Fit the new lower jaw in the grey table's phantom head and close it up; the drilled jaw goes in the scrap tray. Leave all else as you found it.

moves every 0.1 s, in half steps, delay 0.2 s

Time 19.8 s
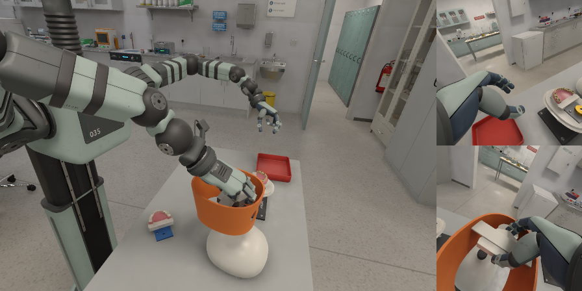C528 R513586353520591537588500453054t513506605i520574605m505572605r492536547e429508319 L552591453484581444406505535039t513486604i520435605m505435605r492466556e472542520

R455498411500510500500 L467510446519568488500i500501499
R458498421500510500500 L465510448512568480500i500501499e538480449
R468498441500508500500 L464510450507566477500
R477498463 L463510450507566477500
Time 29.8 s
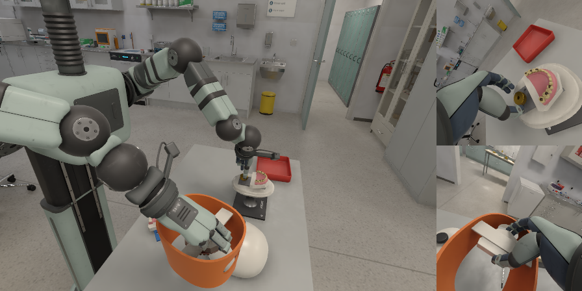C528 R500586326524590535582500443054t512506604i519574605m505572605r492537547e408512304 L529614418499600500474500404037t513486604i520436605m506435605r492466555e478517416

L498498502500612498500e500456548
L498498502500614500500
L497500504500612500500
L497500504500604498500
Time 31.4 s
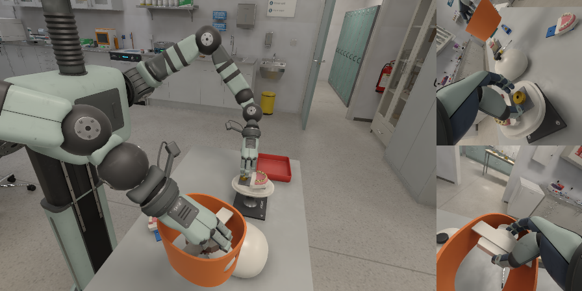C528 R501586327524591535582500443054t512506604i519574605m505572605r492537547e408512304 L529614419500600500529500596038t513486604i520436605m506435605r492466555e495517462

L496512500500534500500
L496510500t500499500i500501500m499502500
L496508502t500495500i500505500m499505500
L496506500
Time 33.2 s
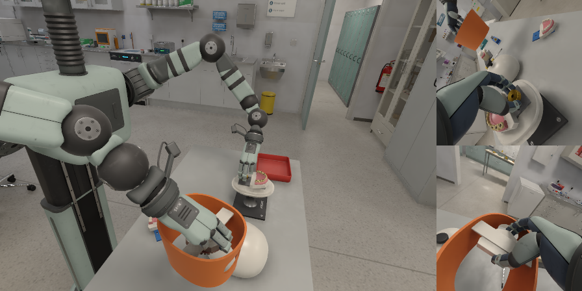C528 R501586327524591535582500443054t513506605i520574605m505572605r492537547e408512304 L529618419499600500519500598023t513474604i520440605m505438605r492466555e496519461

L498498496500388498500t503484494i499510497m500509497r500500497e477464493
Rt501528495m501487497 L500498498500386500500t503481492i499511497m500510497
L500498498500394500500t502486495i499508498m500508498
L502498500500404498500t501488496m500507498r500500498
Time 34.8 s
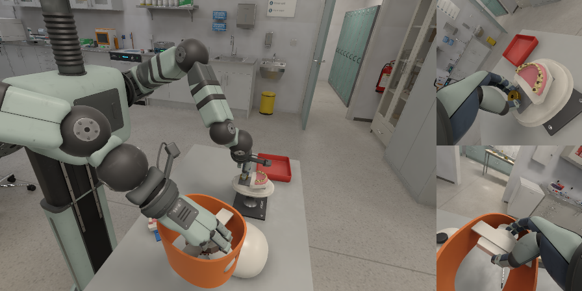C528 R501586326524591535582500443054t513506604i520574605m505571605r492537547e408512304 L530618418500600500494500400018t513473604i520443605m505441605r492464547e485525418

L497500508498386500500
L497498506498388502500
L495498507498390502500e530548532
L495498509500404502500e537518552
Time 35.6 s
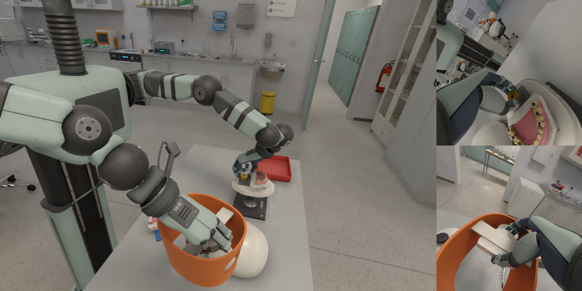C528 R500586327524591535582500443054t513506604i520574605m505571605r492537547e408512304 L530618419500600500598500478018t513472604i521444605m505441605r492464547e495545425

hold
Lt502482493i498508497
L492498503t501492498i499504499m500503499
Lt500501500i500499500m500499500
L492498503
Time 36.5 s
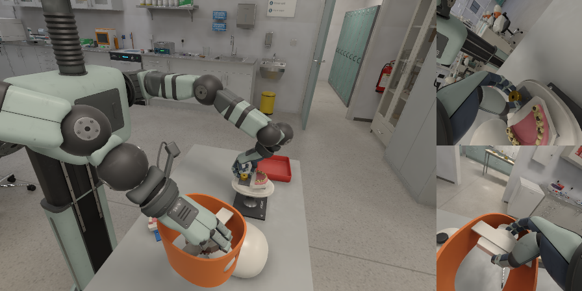C528 R500586327524591535582500443054t513506604i520574605m505571605r492537547e408512304 L529618419500600500598500480023t513477605i521443605m505440605r492464547e495545425

L495486505t499502499i500498500m500498500r500501503
L498480502500518500500t499505500i500496500m500495500r500501504
L502480502500542498500t499508500i499496500m500495500r500502505
L500486500500570498500t500506500m500497500r500501505
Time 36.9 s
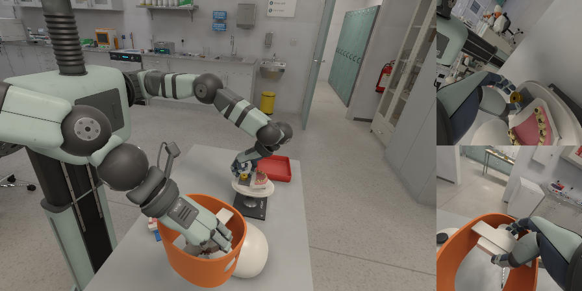C528 R500586327524591535582500443054t513506604i520574605m505571605r492537547e408512304 L529617420500600500598500480028t513479604i521440605m505437605r492464547e495543425

L498494500500596498500t500503500r500501504
L496498500500610498500m501502500r500500503
L496500500502614498500
L496498502502614498500m500502500r500500501
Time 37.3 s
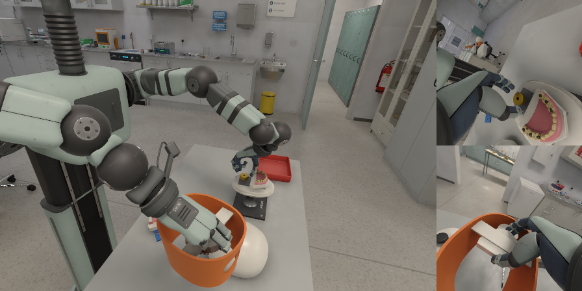C528 R500586327524591535582500443054t513506604i520574605m505571605r492537547e408512304 L530614419500600500570500428038t512485604i520436605m505433605r492466554e487533417

L496498502500612500500e459432491
L496500502500612500500m500501500e469436508
L495500505500612498500e483444526
L497498504500612498500
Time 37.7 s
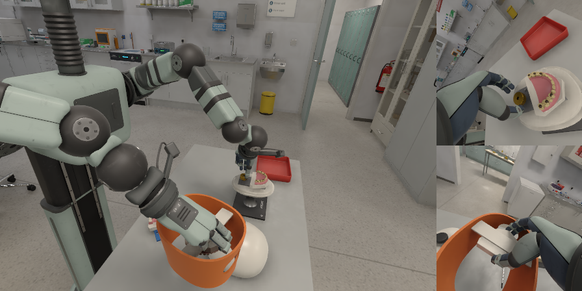C528 R500586326524591535582500443054t513506604i520574605m505571605r492537547e408512304 L529614418499600500491500400037t512485604i520436605m505435605r492466555e479518416

L499498504500614498500
L499498504500612498500
L497500504500612500500
L497500504500608500500
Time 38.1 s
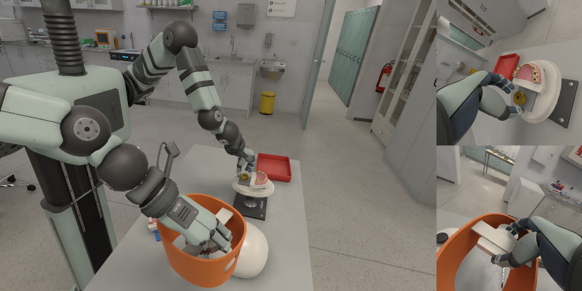C528 R500586327524591535582500443054t513506604i520574605m505571605r492537547e408512304 L529614418499600500419500441037t512485604i520436605m505436605r492466555e475506423

L499498504498598498500
L500498504498592498500
L501498506500592500500
L499498506500594500500
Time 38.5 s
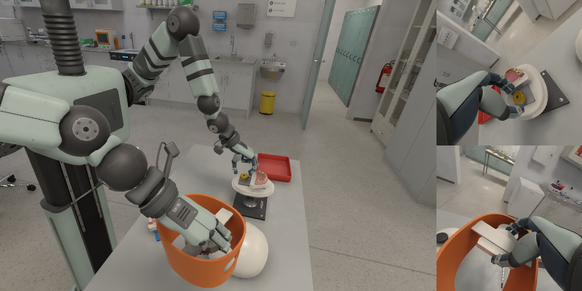C528 R500586327524590535582500443054t513506604i520574605m505571605r492537547e408512304 L528614418500600500401500514037t512485604i520436605m505436605r492466555e479501440

L499498504500600500500
L500498504500608500500
L500498504500614498500
L500498504500616498500
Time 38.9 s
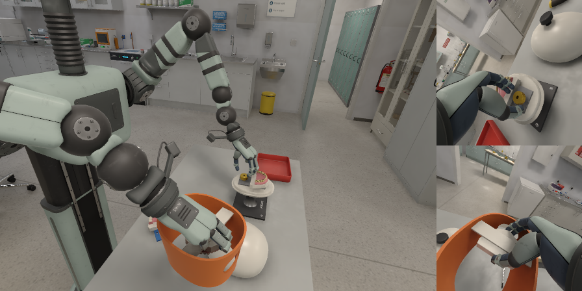C528 R500586327524591535582500443054t513506604i520574605m505571605r492537547e408512304 L528614419499600501434499575037t512485604i520436605m505436605r492466555e486505459

L500498502500616500500
L500498502500616500500
Rt501528496 L498504502500596500500
L496510502500572500500
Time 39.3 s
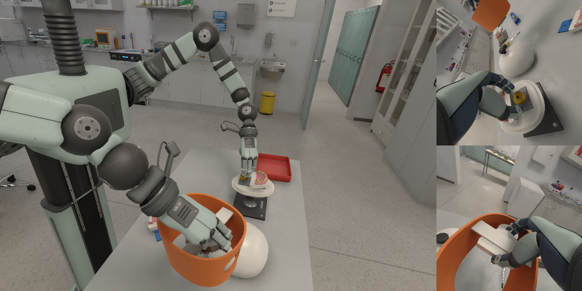C528 R500586327524591535582500443054t513506604i520574605m505571605r492537547e408512304 L529614419500600500514500599037t512485604i520436605m505436605r492466555e494516460

L496514500500544500500
L496514500i500501500
L496508500t500496500i500504500m500504500
L498504502500500500500i500505500m500505500
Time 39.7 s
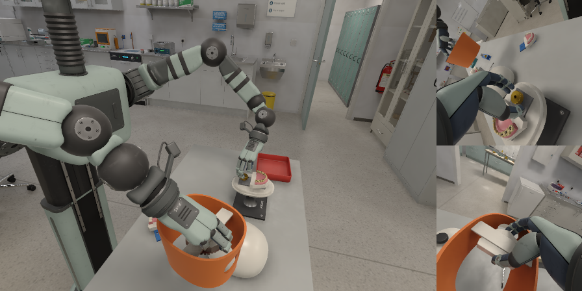C528 R501586327524591535582500443054t512506605i520574605m505571605r492537547e408512304 L529616420500600500556500583037t512485604i520436605m505436605r492466555e497523457

L498502502t500496500i500505500
L498502502t500496500i500505500m500499500
L498502502i500499500m500499500
Lt500497500i500499500
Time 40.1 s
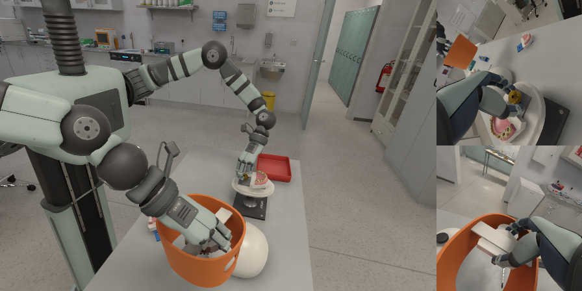C528 R500586327524591535582500443054t511506605i520574605m505571605r492537547e408512304 L529618419500600500557500582030t512482604i520440605m505439605r492466555e498524457

Rt504528495i498486499 L498500502t500497500
Lt500497500
Lt500497500
Lt500497500
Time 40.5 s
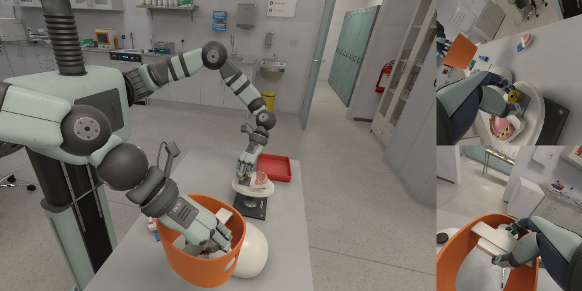C528 R500586327524591535582500443054t512506605i520574605m505571605r492537547e408512304 L529618420500600500557500582028t513478604i520439606m506437605r492466555e498524457

L496498500500488500500t500497500
L496498500500464500500
L496498500500436500500t500497500
L494498501500408500500t500498499i500503499m500502499
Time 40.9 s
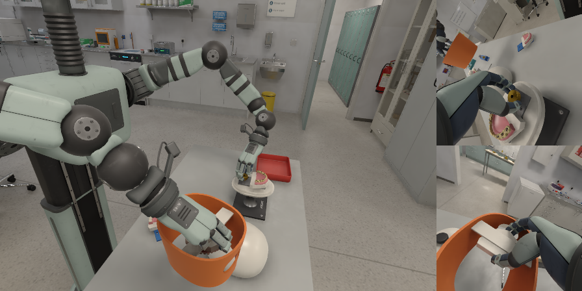C528 R501586327524591535582500443054t513506604i520574605m505571605r492537547e408512304 L529618419500600500551500586024t513475604i520439606m506437605r492466555e497522457

L494498501500392500500t501490497i499507498m500506498r500500498
L494498499500388500500t502483494i499510498m499509497
L498498498500386498500t502486495r500500497
L500498498500386498500t502485494i499509498m499509497
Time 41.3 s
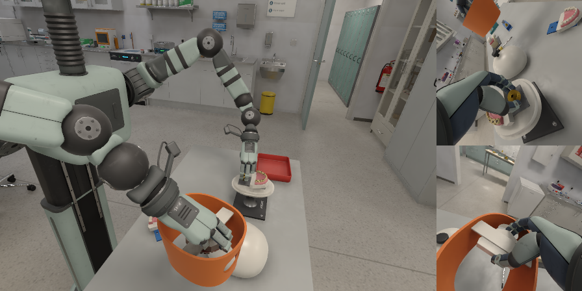C528 R500586327524591535582500443054t513506604i520574605m505571605r492537547e408512304 L528618419499600500483499599020t512473604i520441605m506439605r492466554e491511461

L500498498500392498500t502484494m500509498r500500498
L500498500500402498500t501490497i499506499m500505499r500500498
L502498500500410500500r500500498
L502500502500410500500r500500498
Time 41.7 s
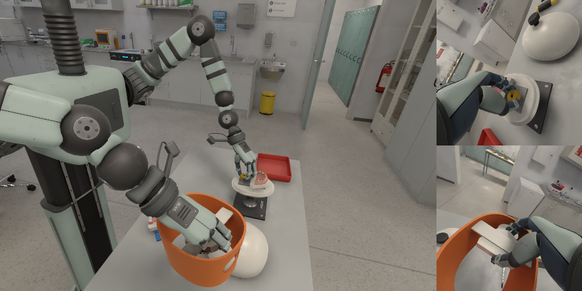C528 R500586327524591535582500443054t513506604i520574605m505571605r492537547e408512304 L528618419500600500417499556019t513472603i520442605m505440605r492466552e485505449

L502500502500406498500r500500498
L502500502500402500500t501488496m500505499r500499498
L502500504500392500500t501489497
L503500506500386498500t501488496r500499499
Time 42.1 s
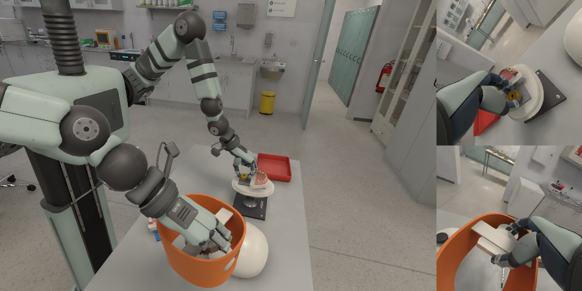C528 R500586326524591535582500443054t513506604i520574605m505571605r492537547e408512304 L528618418500600500400500493019t513473604i520443605m505440605r492466549e479506429

L503500506500384498500t501486495i499506498m500506498r500499499
L501500506500384500500t501483494i499507498m500507498
Rt501528496m500487498 L501500508500384500500t502482493
L501498508500386502500t502481493i498509498m500509498r500499499
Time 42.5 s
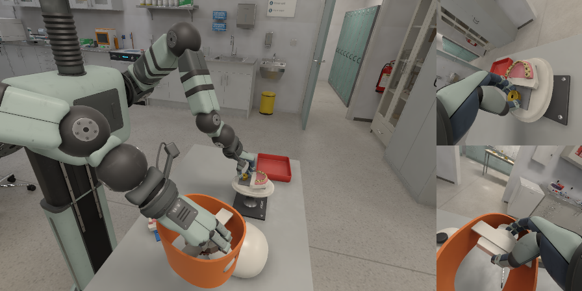C528 R500586326524590535582500443054t513506604i520574605m505571605r492537547e408512304 L529618418500600500439500421019t513473604i520443605m505440605r492465548e480516419

L499498508498386502500
L497500508498386500500m500509497
L497500508498388502500
L497500506498386502500
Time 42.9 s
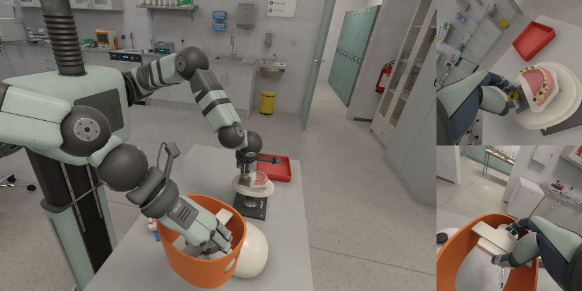C528 R501586326524591535582500443054t512506605i520574605m505572605r492537547e408512304 L530618418500600500520500402018t513473604i520444605m505441605r492464547e486532416

L495500507498388502500
L495498507500398502500e534532542
L495498507500420502500e532510548
L495498507498448502500
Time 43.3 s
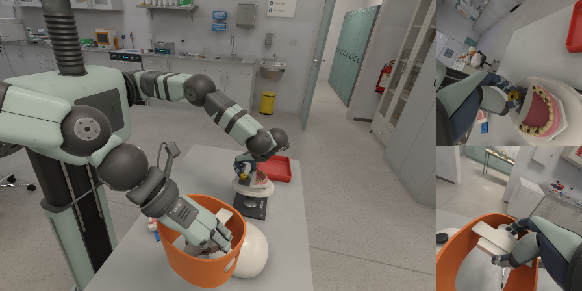C528 R500586327524591535582500443054t512506605i520574605m505572605r492537547e408512304 L530618419500600500581500441018t513473604i520444605m506441605r492464547e490544417

Rt504528495 L495498505498476500500t500486495i499506498m500505498
L494498503500494500500
Lt501483494i499507498m499507498
Lt502481493i499508498m499508498
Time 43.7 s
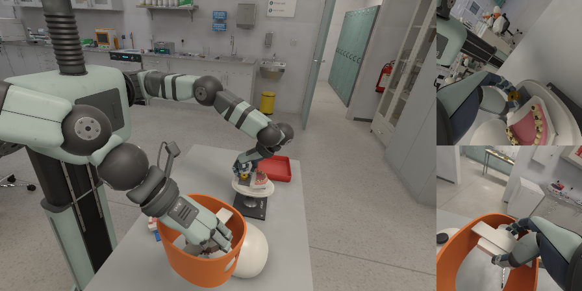C528 R500586327524591535582500443054t512506605i520574605m505572605r492537547e408512304 L530618420500600500598500480019t512473604i520444605m506441605r492464547e495546425

Lt501489497i499504499m500504499
Lt500499500i500501500m501500500e503494506
L492498503t500501500i500499500m501499500
L492498503i500499500
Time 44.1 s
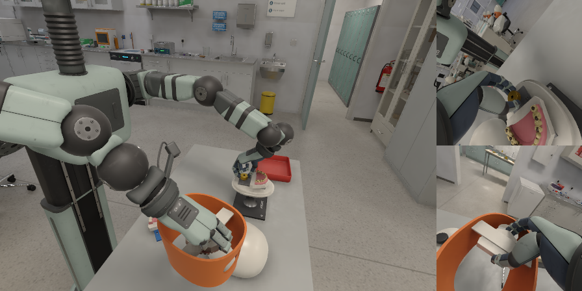C528 R500586327524591535582500443054t513506605i520574605m504572605r492537547e408512304 L530618420500600501598500480019t512474604i520444605m505441605r492464547e495545425

Rt501528495 L492498503t500500499i500498500m500499500
L492498503m500498500
L493496505t500500499i500497500m500497500
L495488505t500506500i500494500m500494500r500501502
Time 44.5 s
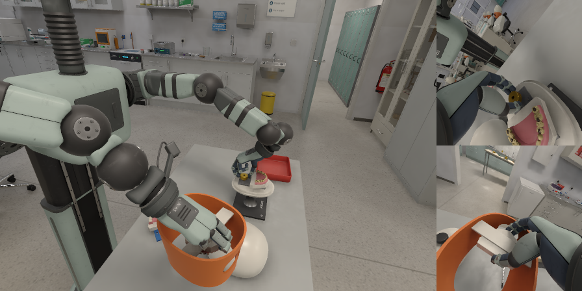C528 R500586327524591535582500443054t513506604i520574605m504572605r492537547e408512304 L529618420500600500598500480024t512478604i520442605m506440605r492464547e495544425

L496482502500510500500t500504500i500497500m500497500
L500480500500532498500t500506500i500496500m500496500r500501504
L502484500500562498500i500499500m499499500r500501505
L500492498500590498500i500499500
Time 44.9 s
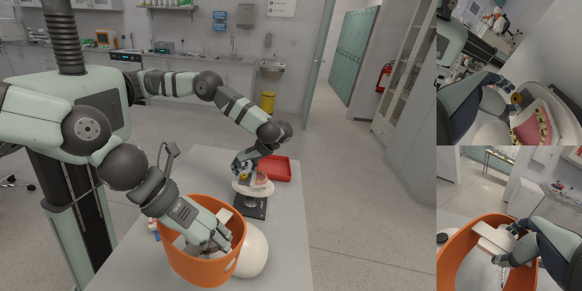C528 R500586327524591535582500443054t512506604i520574605m504572605r492537547e408512304 L529616420499600500597501477033t512481604i520438605m506435605r492464548e494542425

L496498499500606498500m500501500r500501504
L496498500502612500500m500502500r500501503
L496498502502612500500
L494500503500612498500
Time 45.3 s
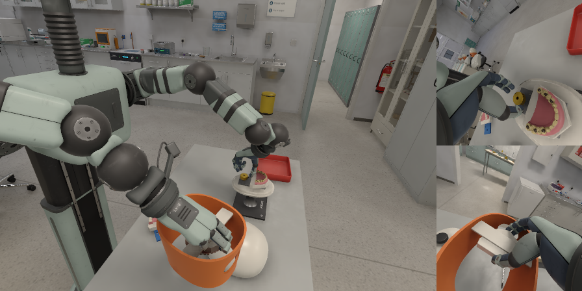C528 R500586326524591535582500443054t512506604i520574605m504572605r492537547e408512304 L530614419500600500558500418037t512485604i520436605m505434605r492466554e485530416

L495500505498612498500
L497500504500614498500e481442525
L499498504500614498500e493448537
L499498504500614498500
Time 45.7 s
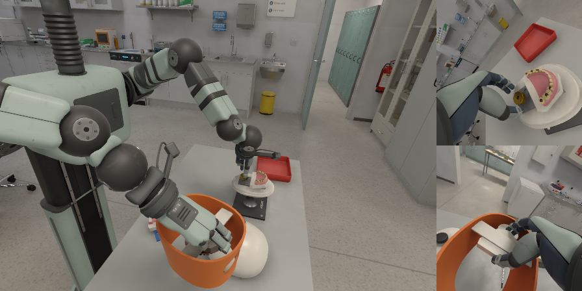C528 R500586327524591535582500443054t512506604i520574605m504572605r492537547e408512304 L529614418499600500477500403037t512485604i520436605m505436605r492466555e478516417

L498498502500614498500
Rt503528496 L496498502500614500500
L497498504500608500500
L499498506500600498500
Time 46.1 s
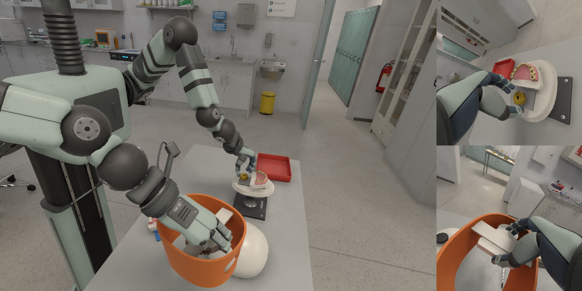C528 R500586327524591535582500443054t512506604i520574605m504572605r492537547e408512304 L528614418499600500411499454037t512485604i520436605m505436605r492466555e475505426

L499500506500596498500
L501498506500594500500
L500498504500592500500
L500498504498596500500
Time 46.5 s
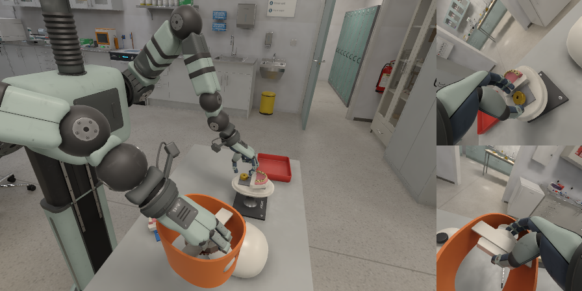C528 R500586327524590535582500443054t512506605i520574605m504572605r492537547e408512304 L528614419500600501403499526037t512485604i520436605m505436605r492466555e481501444

L499498504498606500500
L499498504500614498500
L500498504500614498500
L500498502500614500500
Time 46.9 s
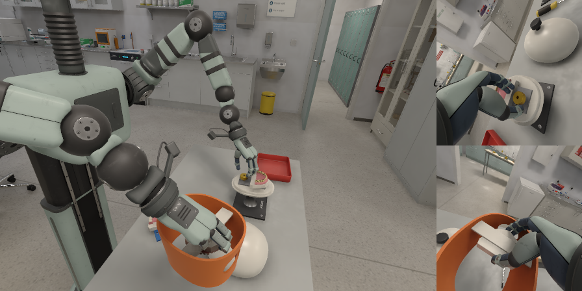C528 R500586327524591535582500443054t512506605i520574605m504572605r492537547e408512304 L528614419499600500446499584037t512485604i520436605m505436605r492466555e488506461

L500498502500616500500
L500502502500604500500
L498508502500582500500
L496512502502552500500
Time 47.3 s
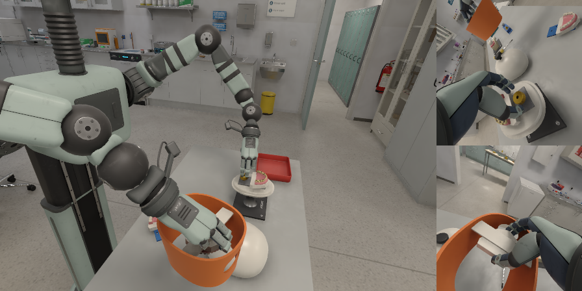C528 R500586327524591535582500443054t512506605i520574605m504572605r492537547e408512304 L529614419500600500518500598037t512485604i520436605m505436605r492466555e493514461

L496514500500524500500
L496510500t500498500i500503500m500503500
L496506502t500496500i500505500m500505500
L496504502
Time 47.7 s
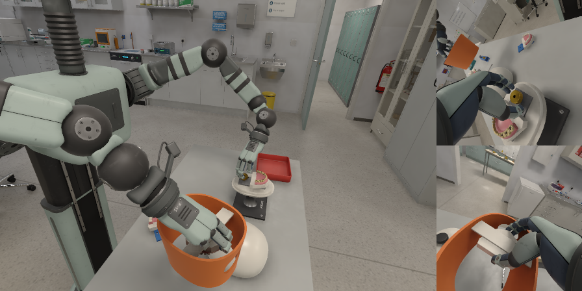C528 R500586327524591535582500443054t512506605i520574605m504572605r492537547e408512304 L529617419500600500558500582037t512485604i520436605m505436605r492466555e498524457

Lt500496500i500505500m500500501
L498502500t500497500i500505500m500499500
Lt500497501i500499500
Lt500497501i500499500
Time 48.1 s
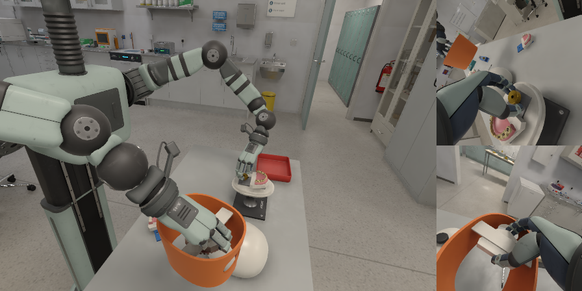C528 R500586327524591535582500443054t512506605i520574605m504572605r492537547e408512304 L529618419500600500557500582029t512482604i520441605m505439605r492466555e498524457

Lt500496500
Lt500495500
Lt500495500
L496498502500496500500t500496500
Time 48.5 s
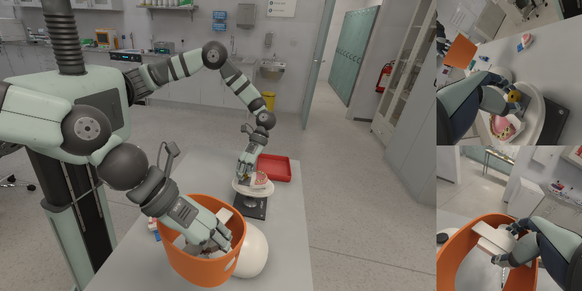C528 R500586327524591535582500443054t512506605i520574605m504572605r492537547e408512304 L529618419500600500557500582025t512477605i520440606m505438605r492466555e498524457

L496498502500476500500t500495500
L496498500500452500500t501495498i499504499m500503499
L496498499500422500500t501491497i499506499m500505499r500500498
L494498499500398500500i499506499e473450530
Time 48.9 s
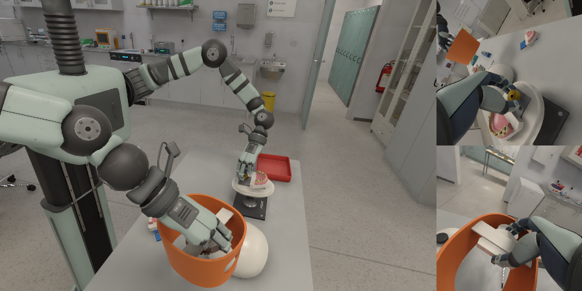C528 R501586327524591535582500443054t512506605i520574605m504572605r492537547e408512304 L529618420500600500541500591022t512473605i520440605m505438605r492466555e497521458

L494498499500388498500t501490497i499506499m500505499r500500497
L496498499500386498500t502488496i499507499
L498498498500388500500t502486495i499508498m500507498r500500498
L500498498500388500500t503484494r500500498
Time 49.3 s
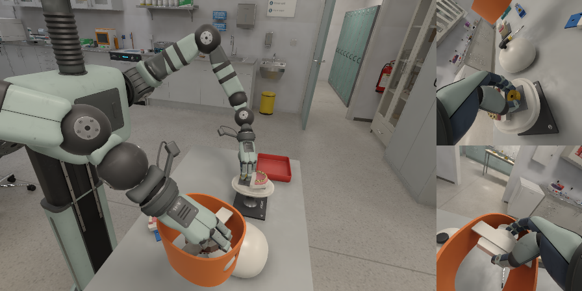C528 R500586327524591535582500443054t512506605i520574605m504572605r492537547e408512304 L528618419500600500463500593019t512472604i520442605m505439605r492466552e491510463

L500498498500396498500t503484494i499509497m499508497r500500498
L500498500500408498500r500500498
L502498500500410500500r500500498
L502498502500408500500t502488496i498506499m500505499r500499498
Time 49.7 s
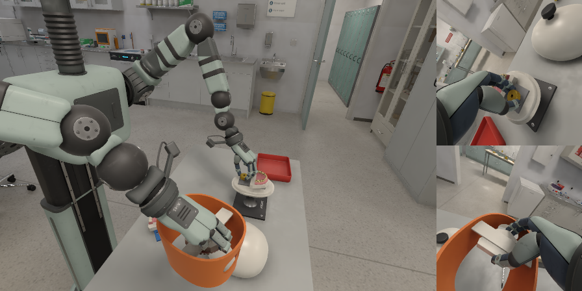C528 R500586327524591535582500443054t512506605i520574605m504572605r492537547e408512304 L528618419500600500409500542018t513472604i521443605m505440605r492466550e485504449

L502498502500406500500
L502500504500398498500
L502500504500388498500i499507498r500499499
L503498506500386500500t501486495m500505498
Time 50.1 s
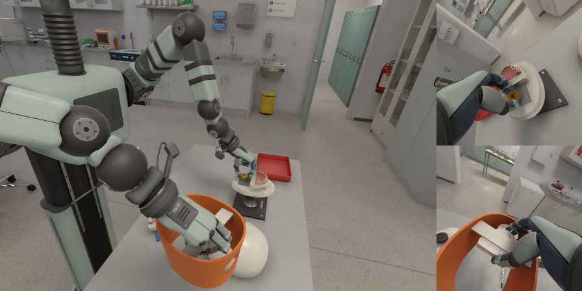C528 R500586326524591535582500443054t512506605i520574605m504572605r492537547e408512304 L528618418499600500401499483019t513473604i520442605m505440605r492465548e481505433

L503500506500386500500t501484494i499508498m500506498
L501500508500386500500t501483494i499508498m500507498r499499499
L501498508500386500500t502480493i499509498m500507498
L499498508500386502500
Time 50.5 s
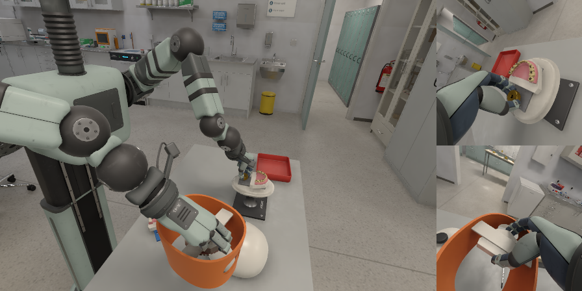C528 R500586326524591535582500443054t512506605i520574605m504572605r492537547e408512304 L529618418500600500448500415018t512473604i520443605m505441604r492465547e480514421

L499498510498386502500
L497498510498386502500
L497496508500388500500
L495494507500388500500
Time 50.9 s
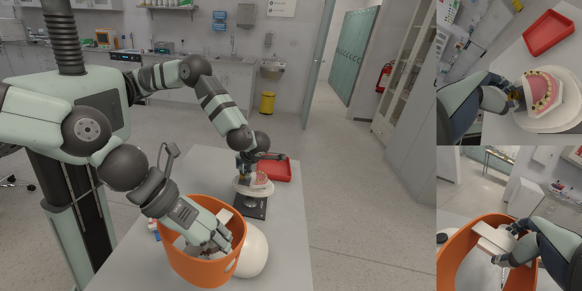C528 R501586326524591535582500443054t512506605i520574605m504572605r492537547e408512304 L530618418500600500530500405018t512473604i520444605m505441605r491464547e486530417

L495492509498390502500e533538538
L495490509498408502500e534510550
L495488507498432502500e528498547
L495490505498462500500e516494530
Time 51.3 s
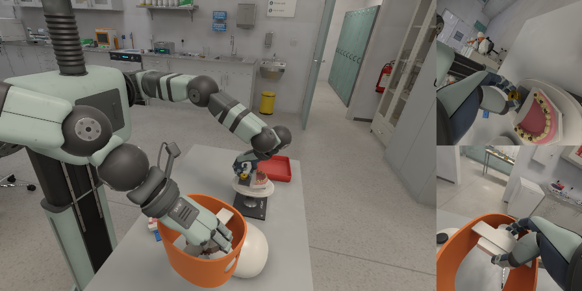C528 R501586327524591535582500443054t512506605i520574605m504572605r492537547e408512304 L530618419500600501593500463018t512473604i521444605m505441605r491464547e493544421

hold
L494490503500498500500
Lt502487495i498506498m500505498
hold
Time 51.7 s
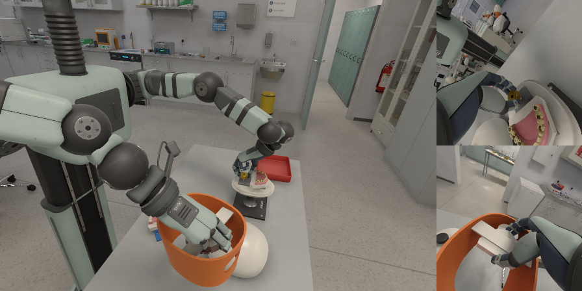C528 R500586327524591535582500443054t512506605i520574605m504572605r492537547e408512304 L530616419500600500598500480018t512472604i520443605m505440605r491464547e495543425

L495498505t503483493i498508497m500507497
L495486505t502487495i499507498m500506498
L495470505t502485495
L497466521500508500500i499508498m500506498
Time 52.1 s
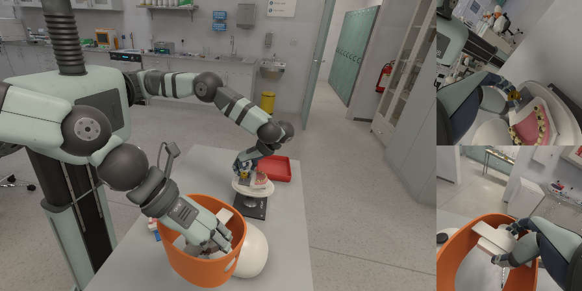C528 R501586327524591535582500443054t512506605i520574605m504572605r492537547e408512304 L530616419500600500598500480018t513472604i520443605m505440605r491464547e495543425

L501468542500516500500t501488496i499507499m500505499
L509472571500524498500
L511482591500532498500
L511522587500538500500i499507498
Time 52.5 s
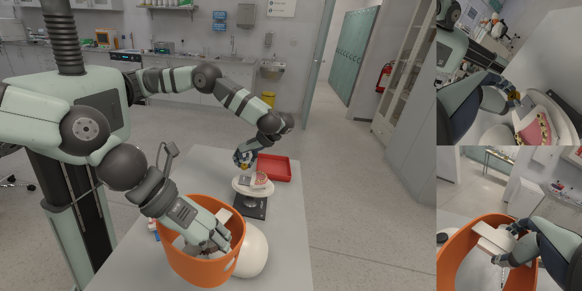C528 R500586326524590535582500443054t512506605i520574605m504572605r492537547e408512304 L530609425500600500596500472019t513472604i520443605m505440605r491464547e494537426

L507568568500538500500t502487496m500506498
L505594552500538500500t502485495i499509498m500507498
L506598546500538500500t502483494i499509497m500508497
L503594542500538498500t502482493i498510497m500509497
